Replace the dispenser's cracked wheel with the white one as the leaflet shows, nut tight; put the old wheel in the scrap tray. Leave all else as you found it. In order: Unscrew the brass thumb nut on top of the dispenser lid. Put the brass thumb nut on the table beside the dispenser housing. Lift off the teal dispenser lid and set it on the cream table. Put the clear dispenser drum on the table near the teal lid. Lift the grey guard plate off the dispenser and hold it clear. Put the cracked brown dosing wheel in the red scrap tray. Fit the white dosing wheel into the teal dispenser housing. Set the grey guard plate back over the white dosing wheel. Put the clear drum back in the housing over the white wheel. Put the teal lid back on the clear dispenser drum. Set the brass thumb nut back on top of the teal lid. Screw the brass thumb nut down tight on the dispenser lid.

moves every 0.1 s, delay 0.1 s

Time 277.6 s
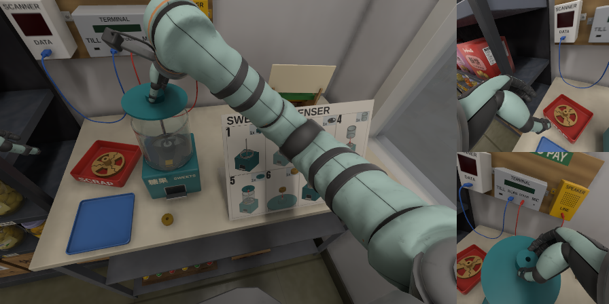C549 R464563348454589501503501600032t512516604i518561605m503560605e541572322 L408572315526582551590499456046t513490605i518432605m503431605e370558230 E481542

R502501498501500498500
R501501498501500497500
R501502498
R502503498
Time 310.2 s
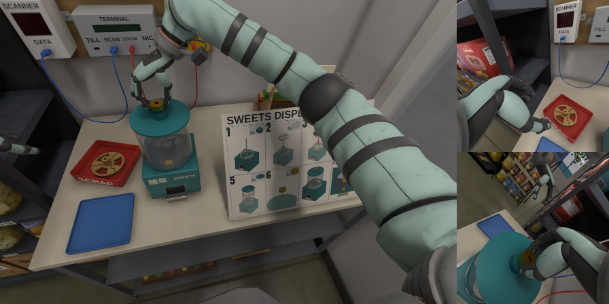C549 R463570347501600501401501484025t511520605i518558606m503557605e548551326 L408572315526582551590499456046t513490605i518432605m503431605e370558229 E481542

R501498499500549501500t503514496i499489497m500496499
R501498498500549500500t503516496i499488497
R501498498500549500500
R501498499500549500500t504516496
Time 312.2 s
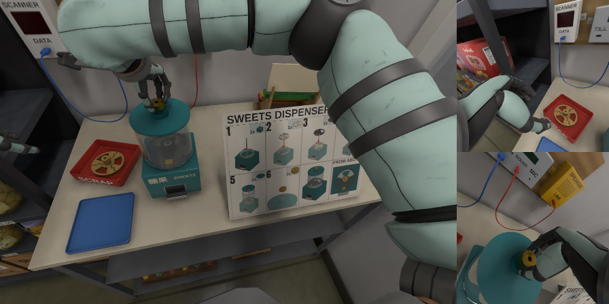C549 R463569347500600500525500597027t512519605i518560606m503558605e533521319 L408572315526582551590499456046t513490605i518432605m503431605e371558230 E481542

R502498499499455500500i500504500
R502498500500451500500
R502499500500451501500
R502499500500451501500
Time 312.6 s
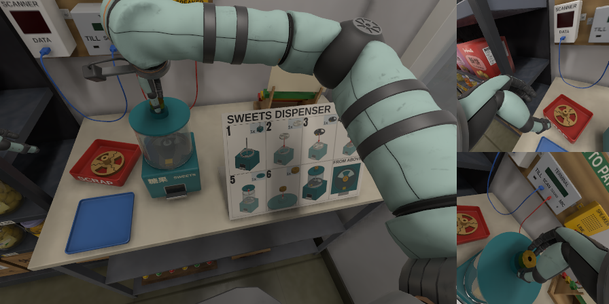C549 R463569346501600500463500593037t512514605i518564606m503564605e546533325 L408571315526582551590499456046t513490605i518432605m503431605e370558230 E481542

R501499500500451500500
R501499499499451500500
R501499499499450500500
R501499500500450501500
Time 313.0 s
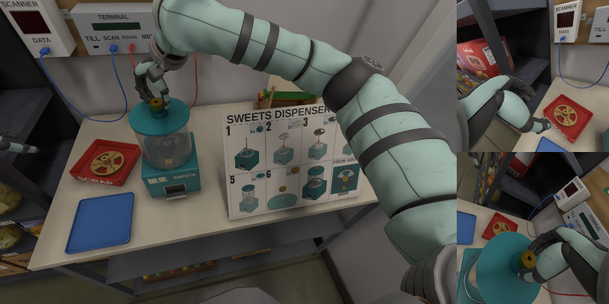C549 R463569347501600500410501544038t512514605i518565606m503564605e554545327 L408572315526582551590499456046t513490605i518432605m503431605e370558229 E481542

R500499499500451501500
R500499499500451500500
R500499499500450500500
R500498498500450500500
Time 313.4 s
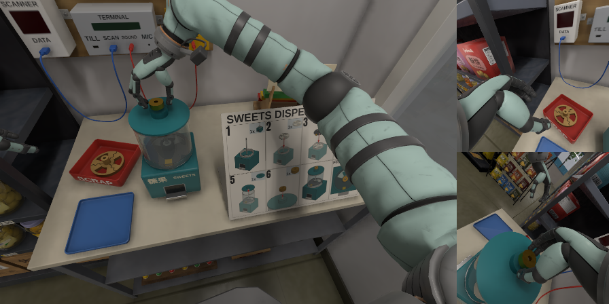C549 R463569347500600500404500471038t512514605i518565606m503564605e546550326 L408571315526582551590499456046t513490605i518432605m503431605e370558229 E481542

R501498498501454500500
R501498498501472500500
R502499498501490500500
hold
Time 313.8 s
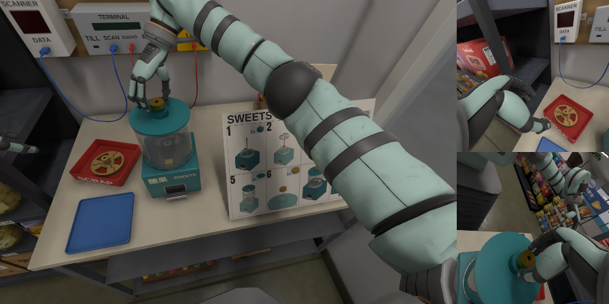C549 R463569347500600499439499420038t512514605i518565606m503564605e529544322 L408572315526582551590499456046t513490605i518432605m503431605e371558229 E481542

R503498499
hold
Rt501505500i500497500m501498501
R501499498500502499500t501510500i500491500m501492501
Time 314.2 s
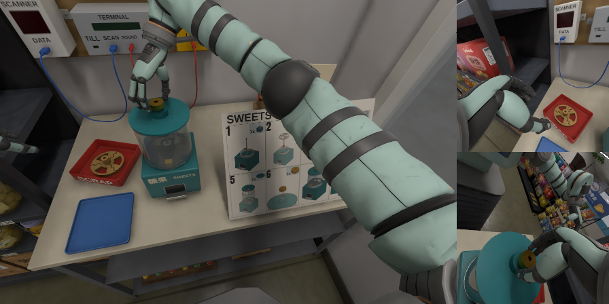C549 R463569347500600500441500419038t512514605i518565606m503564605e527544322 L408571315526582551590499456046t513490605i518432605m503431605e370558229 E481542

R502499498500503500500t500513500i500487500m501488500
R502499499501503500500t500504499i500497499m500499499
R502499499500503500500t501508498i499497499m500501499
R502499499500503500500t502514496i499493497m500500498
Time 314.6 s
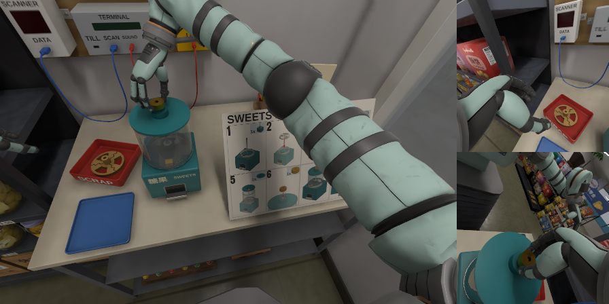C549 R463569347500600500438501422026t512519605i518559606m504557606e529545322 L408572315526582551590499456046t513490605i518432605m503431605e370558229 E481542

R502498499500505500500t502517495i499490497m500497498
R502498499500513500500t502517496i500488497m500495499
R502498498500524501500t501511498i500491498m500497500
R502498498500536501500
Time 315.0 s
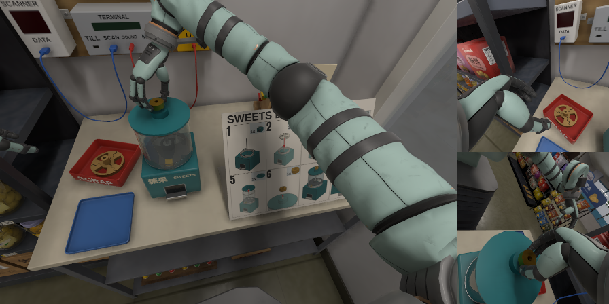C549 R463569347501600500430501429024t512521604i518559605m503558604e533546323 L408572315526582551590499456046t513490605i518432605m503431605e371558229 E481542

R502498499500544500500t503511497m500499500
R502498499500548500500t504513496m500498499e533506504
R502498499500548501500t505515496i499490498
R501498499500548501500t505516496i499489497m500497499
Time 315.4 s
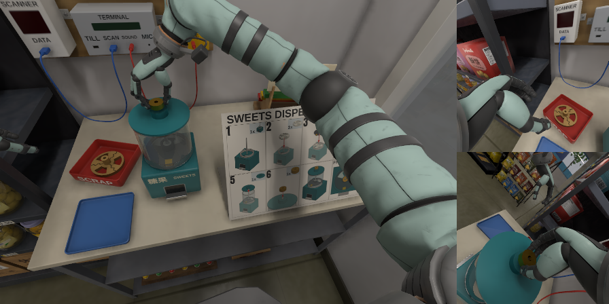C549 R463570347501600500401501484024t511521604i518558605m503557605e548550326 L408572315526582551590499456046t513490605i518432605m503431605e370558229 E481542

R501498498500549500500
R501498498500548500500
R500498498500548500500i499488497
R500498498500549500500
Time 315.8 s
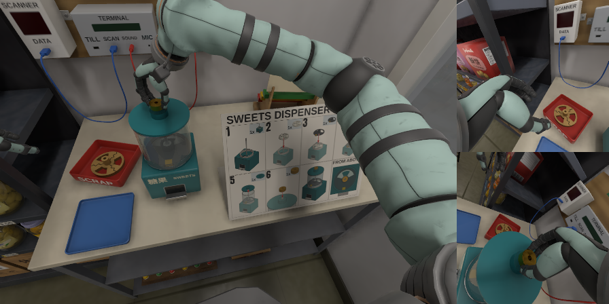C549 R463570347501600500421501561023t511522604i518559605m503557605e553540326 L408572315526582551590499456046t513490605i518432605m503431605e370558229 E481542

R500498499500549500500
R500498499500549500500
R500499499501549499500
R500499499500549499500
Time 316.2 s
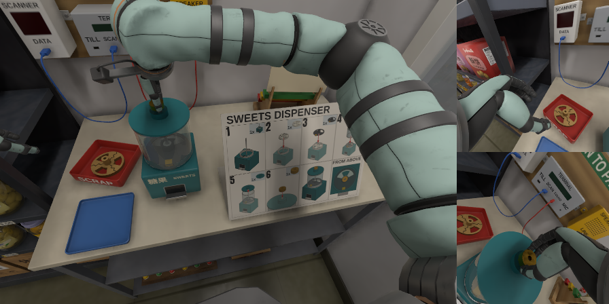C549 R463570347499600499474500597023t511522604i518558605m503557605e545530324 L408572315526582551590500456046t513490605i518432605m503431605e370558230 E481542

R501498499500545499500
R501498499501528499500t506516496
R501498500501510499500
hold
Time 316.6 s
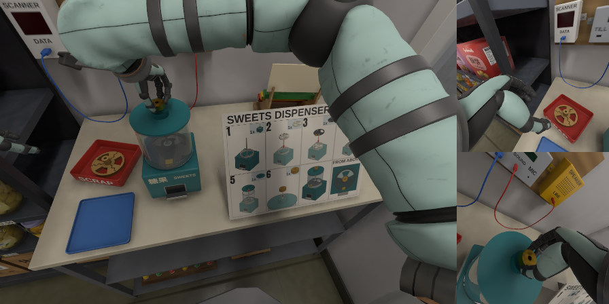C549 R464570347500600501534500594023t511522604i518558605m503557605e531519318 L408572315526582551590499456046t513490605i518432605m503431605e371558230 E481542

hold
R501498500499499500500t504512497i499492498m500498499
R500498500499497500500t501504499i500497499m500499500
R501498500500497499500t499500500i500501500m500501500
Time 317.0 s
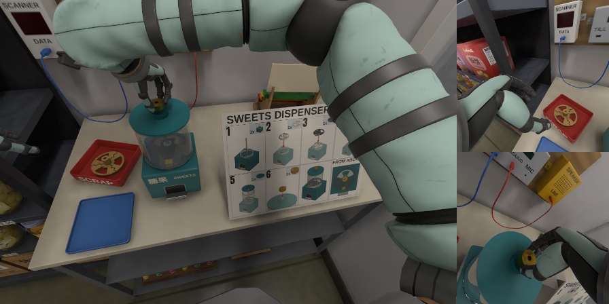C549 R463570347500600500535500594023t512521604i518558605m503556604e530519317 L408572315526582551590499456046t513490605i518432605m503431605e370558230 E481542

R501498499500496499500t500499500i500501500m500502500e503506503
R501498499500487499500t500499500i500502500m500503500e510513509
R501499499500477500500t500498500i500502500m500503500
R501499499499465500500t500494500i500505500m500506500
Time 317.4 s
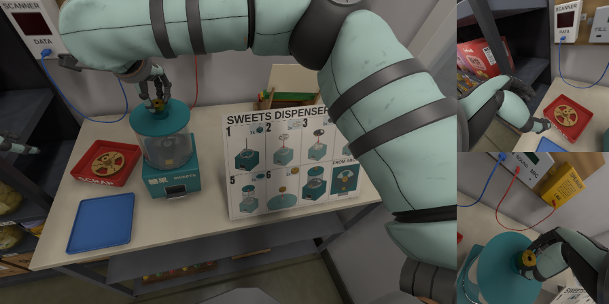C549 R463570347500600501524499597028t512519605i518560605m503559605e533522319 L408572315526582551590499456046t513490605i518432605m503431605e371558230 E481542

R502498499499455500500t501493500i500505500
R503498500500451500500t501496500i500503500
R502499500500450500500
R501499500499450501500
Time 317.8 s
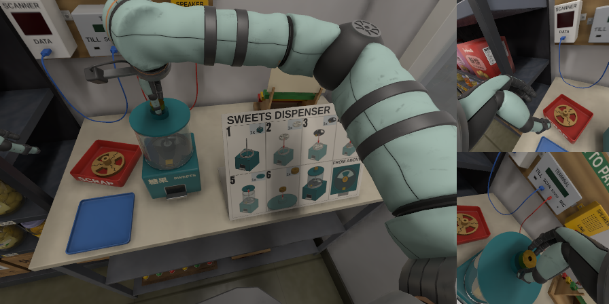C549 R463570347501600500463500593038t512513605i518565605m503564605e547533325 L408572315526582551590499456046t513490605i518432605m503431605e370558230 E481542

R501499500499450501500
R501499499500451500500m501500501
R501499499500451500500
R501499500500450500500
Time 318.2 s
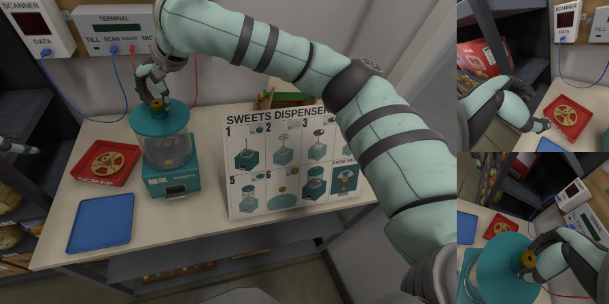C549 R463570347501600500409501542039t512514605i518565605m503565605e554546327 L408572315526582551590499456046t513490605i518432605m503431605e370558229 E481542

R501499500500450500500
R500499499500450501500
R500499498500450501500
R500498498500451500500
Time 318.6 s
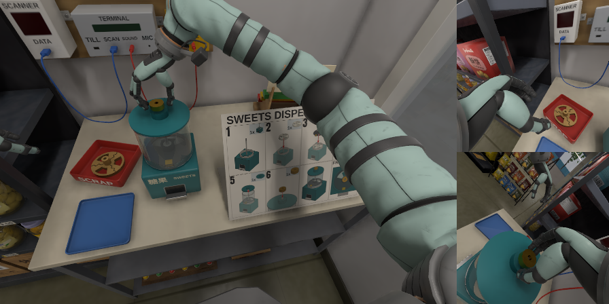C549 R463570347500600500405500469039t512514605i518565605m504565606e545550326 L408572315526582551590499456046t513490605i518432605m503431605e370558229 E481542

R501498498501454500500
R501498498501471500500
hold
hold
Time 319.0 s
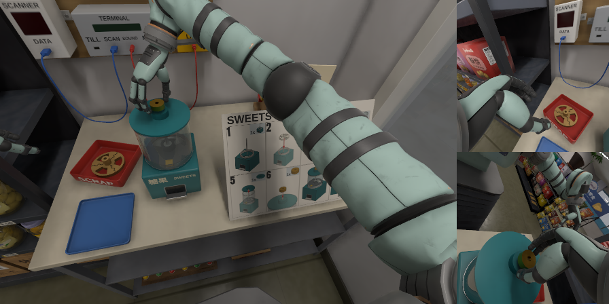C549 R463570347499600499441499419039t512514605i518565605m504565606e528544322 L408572315526582551590499456046t513490605i518432605m503431605e371558229 E481542

hold
hold
hold
R501499498500501500500t500506500i500494500m500494500
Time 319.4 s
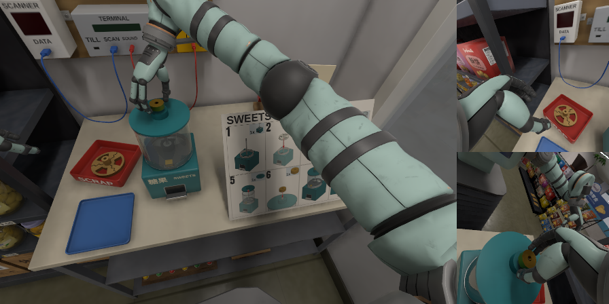C549 R463570347500600500442500419039t512514605i518565605m504565606e527544321 L408572315526582551590499456046t513490605i518432605m503431605e370558230 E481542

R501499498500503500500t500512500i500489500m500488500
R502498499500503500500t500512500i500488500m500488500
R503498499500503500500t500502499i500499499m500499499
R502499499500503500500t501506498i499497499m500502499
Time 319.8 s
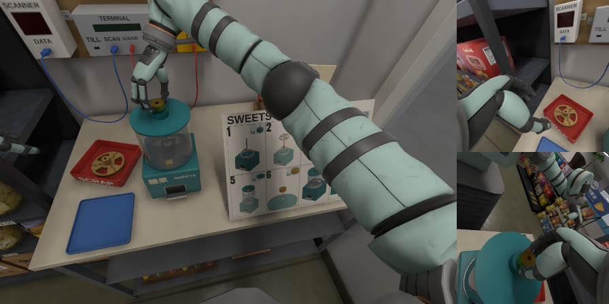C549 R463570347500600500440500420025t512519605i518558606m504556606e528544322 L408572315526582551590499456046t513490605i518432605m503431605e370558229 E481542

R502499499500505500500t502513496i499494497m500499498
R502498498500513500500t502515496i499491497m500497498
R502498498500524500500t503516496i500489497m500495498
R502498499500536500500
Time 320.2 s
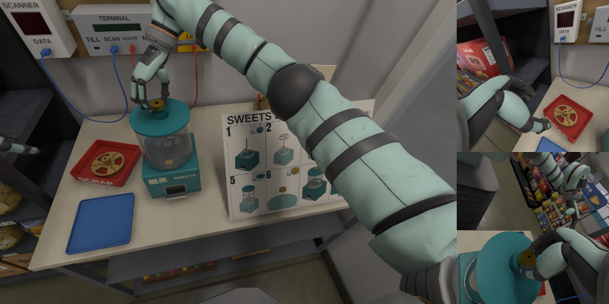C549 R463570347501600500431500428024t511521604i518558605m504557605e532546323 L408572315526582551590499456046t513490605i518432605m503431605e371558229 E481542

R502498499501545500500m500496499
R502498498501549501500
R502498498500549501500
R502498498500549501500e522491501
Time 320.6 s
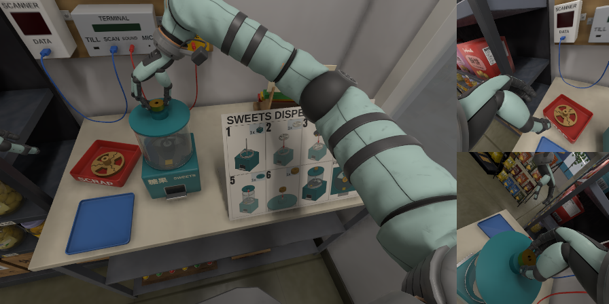C549 R463570347501600501401501483023t511521604i519558605m504556604e549550326 L408572315526582551590499456046t513490605i518432605m503431605e370558229 E481542

R501498498500549501500
R501498498500549501500
R501498498500549500500
R500498498500550500500
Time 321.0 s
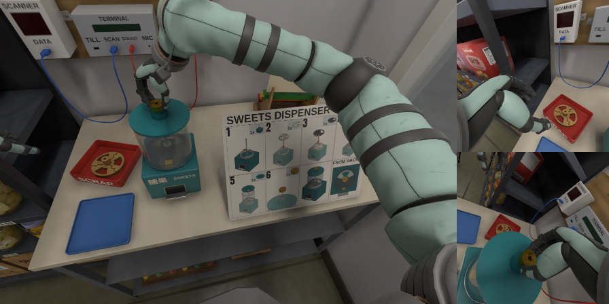C549 R463570347500600500416500554023t511521604i519558605m503556605e555543326 L408572315526582551590499456046t513490605i518432605m503431605e370558229 E481542

R500498498500550500500
R500498499500550499500
R500498499501549499500
R500498499501550499500t505515496
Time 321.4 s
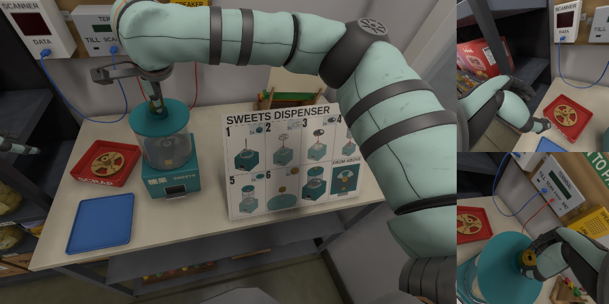C549 R463570347500600499475501597023t511521604i519558605m503556605e544529324 L408572315526582551590500456046t513490605i518432605m503431605e370558229 E481542

R500498499501547499500
R501498499501529499500
hold
hold
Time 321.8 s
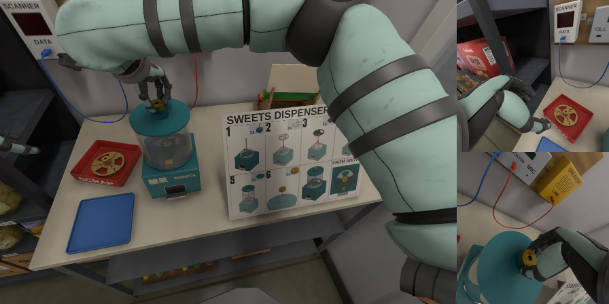C549 R464570347500600500536500593023t511522604i519558605m503556605e530519317 L408572315526582551590499456046t513490605i518432605m503431605e371558230 E481542

hold
R500498500500499500500t502508499i499494499m500498500
R500498500500498500500t499500500i500500501m500501500
R501498500500497500500t500499500i500501500
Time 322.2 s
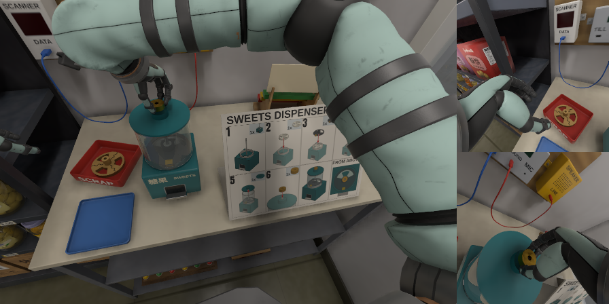C549 R463570347500600500536500593023t512521604i518558605m503556605e529518317 L408572315526582551590499456046t513490605i518432605m503431605e370558230 E481542

R501498499500496500500t500499500i500502500m500502500
R501498499500488500500t500498500m500502500
R502498499500477500500t500498500i500503500m500503500e520517513 Le500502501
R502499499500464500500t501495500i500505500m500506500
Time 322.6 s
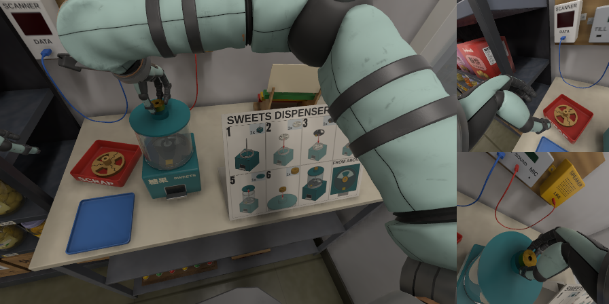C549 R463570347500600500527500596028t511519604i518560605m503559605e532520318 L408572315526582551590499456046t513490605i518432605m503431605e371558230 E481542

R502499500500455500500i500504500m500507500
R502498500500451500500m500505500
R502498500500450500500m500502500
R501499500500450501500m500499500
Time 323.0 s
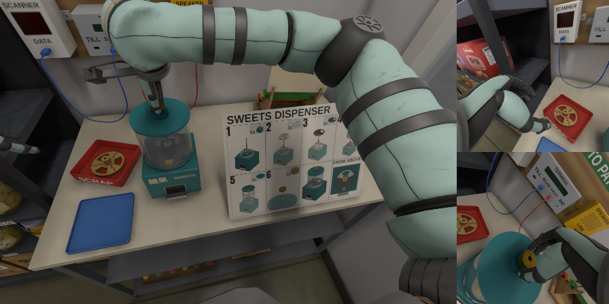C549 R463570347501600500464500593037t512515604i518565606m503565605e547532325 L408572315526582551590499456046t513490605i518432605m503431605e370558230 E481542

R501499499499450501500
R501499499499450500500i499500500
R501499500499450500500
R500499500500450500500
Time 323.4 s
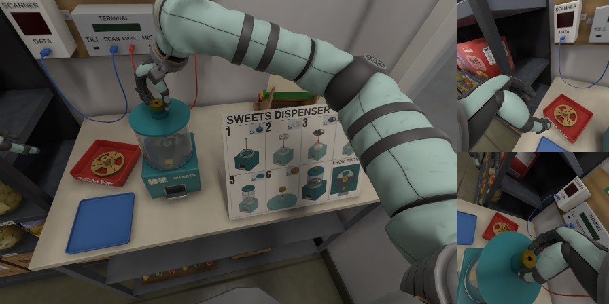C549 R463570347501600500410501543038t512514604i518565605m503565605e555545327 L408572315526582551590499456046t513490605i518432605m503431605e370558230 E481542

R500499499500450501500
R501499499500450501500
R501499499500450500500
R500498498501450500500
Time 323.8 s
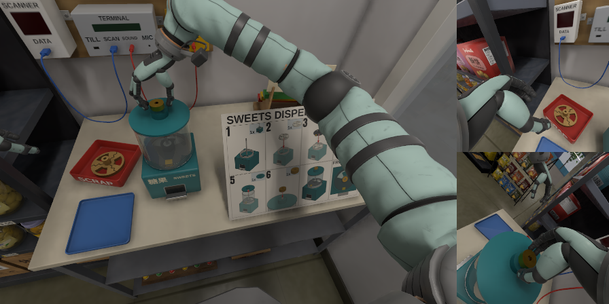C549 R463570347500600500405500469038t512514604i517565605m503564605e546550326 L408572315526582551590499456046t513490605i518432605m503431605e370558229 E481542

R500498498501454500500
R501498498501471500500
hold
hold
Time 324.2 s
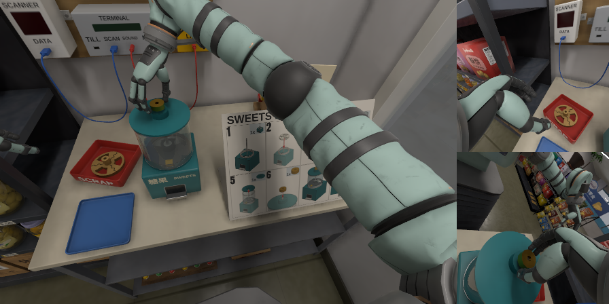C549 R463570347499600500441499419038t512514604i517565605m503564605e528544322 L408572315526582551590499456046t513490605i518432605m503431605e371558229 E481542

hold
hold
hold
R500499498500501500500t501506500i500494500m500495500
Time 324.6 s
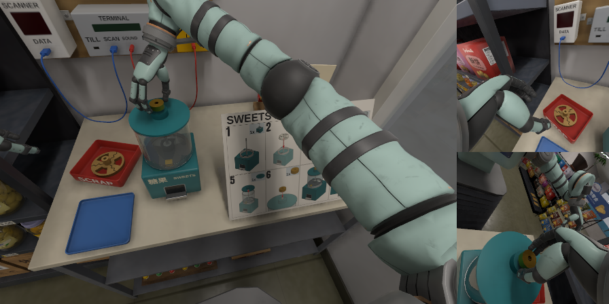C549 R463570347500600500442500419038t512514604i517565605m503564605e527544322 L408572315526582551590499456046t513490605i518432605m503431605e370558230 E481542

R501499498500503500500t501511500i500488500m500489500
R502499499500503500500t500512500i500487500m500488500
R503498499500502500500t500502500i500500499m500501500
R502499499500503500500t501507498i500497498m500503499
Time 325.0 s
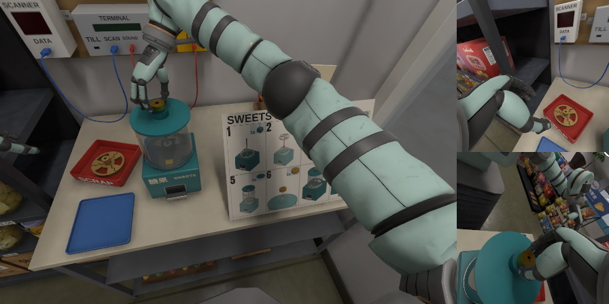C549 R463570347500600500440500420026t513519605i517559606m503556605e528544322 L408572315526582551590499456046t513490605i518432605m503431605e371558229 E481542

R502499499500505500500t502513496i500493497m501501498
R502498499500514500500t501510497i500494498m500500499
R502498498500524500500t501511497i500491498m500496499
R503498498500536500500t501506499i500494499m500498500
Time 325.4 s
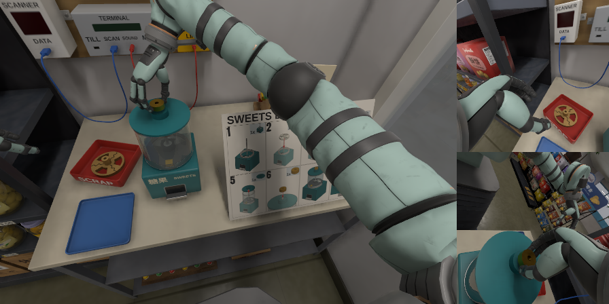C549 R463570347501600500431501428025t512521604i518559605m504558604e532546323 L408572315526582551590499456046t513490605i518432605m503431605e371558229 E481542

R502498498500545500500t503506499
R502498498500548501500t504508499i499493499
R502498499500549501500t504510498m500498500
R501499499500549501500t504512497i499492498e521491501
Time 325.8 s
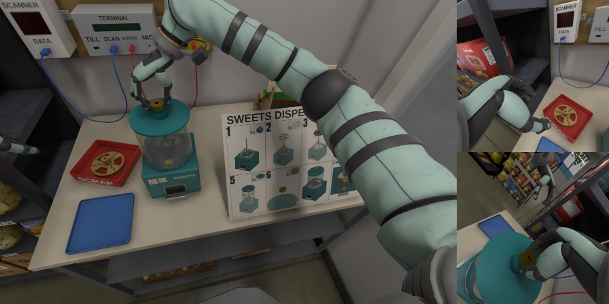C549 R463570347501600500402501483024t511521604i518558605m503557604e549549326 L408572315526582551590499456046t513490605i518432605m503431605e370558229 E481542

R501499499500549500500t504513497i499490498m500497499
R501499499500549500500t504515496i499489497m500497499
R501499499501549500500m500496499
R501499498500549500500t504515496
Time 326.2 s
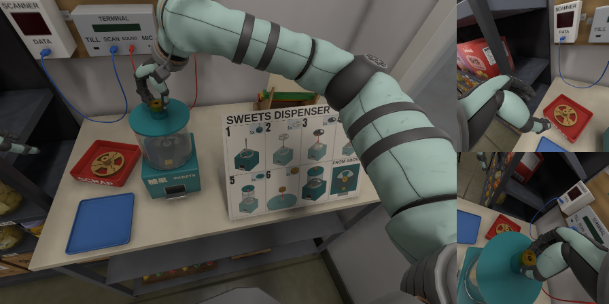C549 R463570347501600500416501554023t512521604i518558605m503557604e555542327 L408572315526582551590499456046t513490605i518432605m503431605e370558230 E481542

R501499499500550500500
R501499499500550499500
R501499499501550499500
R500499499501550499500
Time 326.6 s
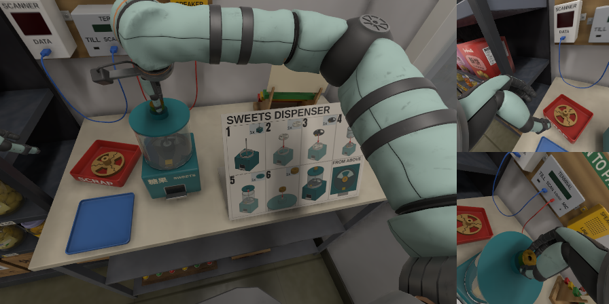C549 R463570347500600499475501597023t512522604i517558605m503556605e545528324 L408572315526582551590499456046t513490605i518432605m503431605e370559230 E481542

R501498499500546499500
R501498499500529499500
hold
hold
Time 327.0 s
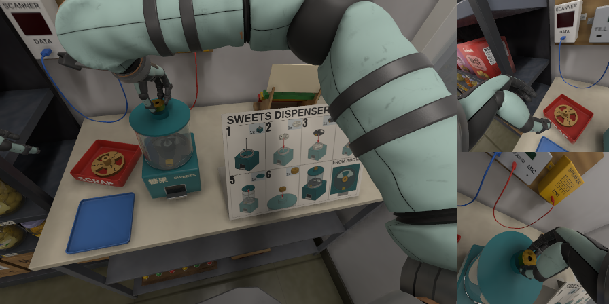C549 R464570347500600500536500593023t512522604i517558605m503556605e530518317 L408572315526582551590499456046t513490605i518432605m503431605e371559230 E481542

hold
R501498499500499500500t503509498i500493498m500498499
R501498499500497500500t501503500i500498500m500499500
R501498499500497500500t500499500i500501500m500501500
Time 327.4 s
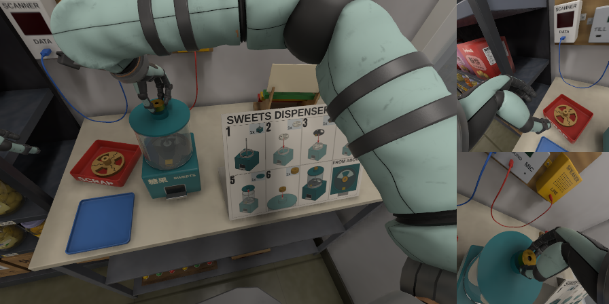C549 R463570347500600500537500593023t512521604i517558605m503556605e529518316 L408572315526582551590499456046t513490605i518432605m503431605e370558230 E481542

R501499499500496500500i500501500m500501500
R501499499500487500500t500498500i500502500m500502500
R501498500500477500500t500498500i500502500m500503500e520516513
R502499500500464500500t500495500i500504500m500506500
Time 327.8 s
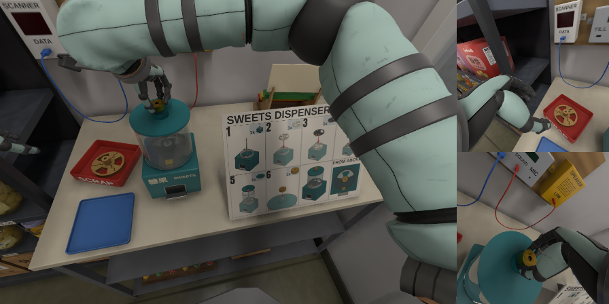C549 R463570347500600500526500597027t512520604i518561605m503558605e532519318 L408572315526582551590499456046t513490605i518432605m503431605e371558230 E481542

R502499499500454500500t500495500i500504500m501506500
R502499499500450501500i500502500
R502499500499449501500m501502500
R502498500500449500500
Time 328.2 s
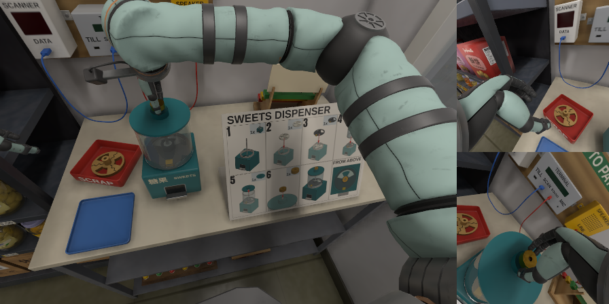C549 R463570346501600500463500593037t512515604i518565606m503565605e547531325 L408572315526582551590499456046t513490605i518432605m503431605e370558230 E481542

R501498500500449500500
R501499500499449501500
R501499499499449501500
R501499499500449500500
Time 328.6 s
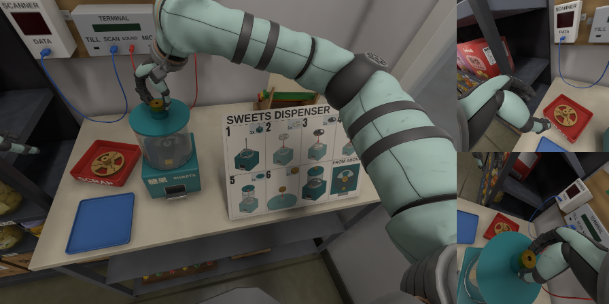C549 R463570347501600500409501541038t512514604i518564606m504565605e555544327 L408572315526582551590499456046t513490605i518432605m503431605e370558230 E481542

R500499500500449500500
R500499499500449500500
R500499498500448501500
R501499498500448501500
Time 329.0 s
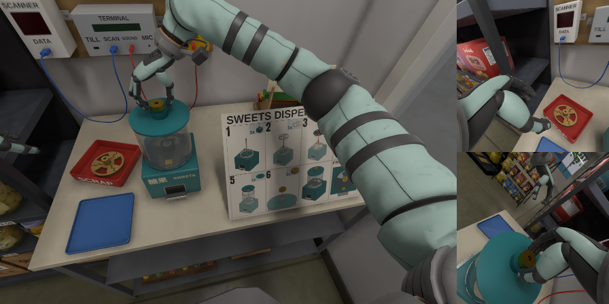C549 R463570347501600500406501465038t512514604i518564606m504565605e545549326 L408572315526582551590499456046t513490605i518432605m503431605e370558229 E481542

R501499498501453500500
R501498498501471500500
R501498498501490499500
hold
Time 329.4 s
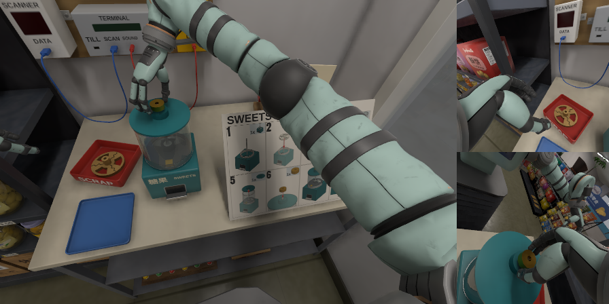C549 R463570347499600499446499416038t512514604i518564606m504565605e526543321 L408572315526582551590499456046t513490605i518432605m503431605e371558229 E481542

R503498499501500500500
hold
hold
R501499498500502499500t501503500i500497500m500498500
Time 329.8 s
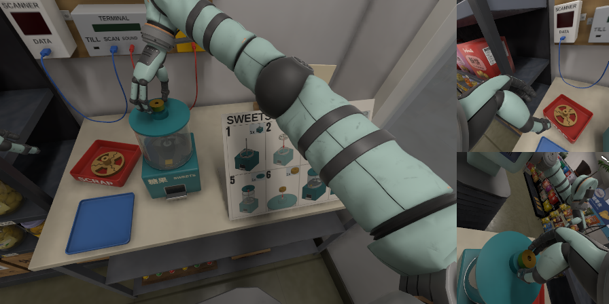C549 R463570347500600500447500415038t512514604i518564606m504565605e524542320 L408572315526582551590499456046t513490605i518432605m503431605e370558230 E481542

R502499498500503499500t501509500i500491500m500492500
R503498498500503500500t501512500i500488500m500488500
R503498499500503501500i500494500m500489500
R502499499500503501500t500498500i500499500m500495500
